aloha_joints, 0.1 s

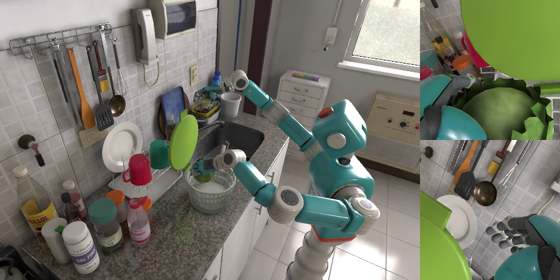R joints 127 40 -79 45 -99 69 -145, 484 -259 387, 46 32 -83, 86 -39 33, 52, tips 10 0 82, 14 62 83, 3 62 83, -8 63 80, -18 62 71. L joints 101 3 -79 60 -115 57 -101, 481 -96 211, 10 -57 -81, -99 -10 -6, 63, tips 12 11 79, 14 -70 81, 2 -71 82, -8 -73 78, -18 -77 61. Torso joints 385. Camera 502 626 818, -5 -83 -56, -100 4 3
[1.768, 0.058, -1.383, 1.040, -1.999, 0.990, -1.768, 1.00, 0.012, 0.011, 0.079, 0.014, -0.070, 0.081, 0.002, -0.071, 0.082, -0.008, -0.073, 0.078, -0.018, -0.077, 0.061, 2.224, 0.696, -1.374, 0.791, -1.733, 1.197, -2.530, 0.82, 0.010, 0.000, 0.082, 0.014, 0.062, 0.083, 0.003, 0.062, 0.083, -0.008, 0.063, 0.080, -0.018, 0.062, 0.071, 0.385]

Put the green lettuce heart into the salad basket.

[1.709, -0.033, -1.414, 1.013, -1.979, 0.961, -1.839, 0.89, 0.012, -0.002, 0.082, 0.014, -0.061, 0.083, 0.003, -0.065, 0.083, -0.008, -0.073, 0.079, -0.018, -0.077, 0.062, 2.224, 0.695, -1.375, 0.791, -1.733, 1.197, -2.529, 0.82, 0.010, 0.000, 0.082, 0.014, 0.062, 0.083, 0.003, 0.062, 0.083, -0.008, 0.062, 0.080, -0.019, 0.063, 0.071, 0.385]
